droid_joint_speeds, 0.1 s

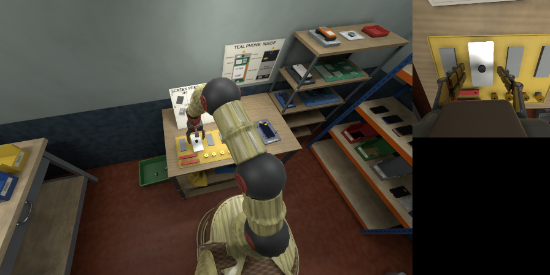R joints -18 34 30 83 0 33 10, 613 191 63, 0 0 -100, 13 -99 0, 84. Torso joints 289. Base. Camera 48 187 966, 53 -6 -84, -11 -99 0

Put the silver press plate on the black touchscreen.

[0.00, 0.10, 0.04, -0.05, 0.00, -0.09, 0.00, 0.36, 0.000, 0.000, 0.000, 0.00]
